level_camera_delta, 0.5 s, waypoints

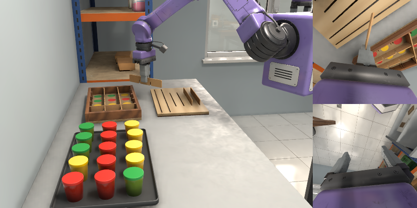R 709 124 1521, 0 100 0, -84 0 -53, 94. L -50 327 1194, 1 100 0, -60 0 -80, 2. Base. Camera 425, 0 35 94, 100 1 0

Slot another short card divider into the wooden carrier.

R500500500 L369503512500423500498 B500500500
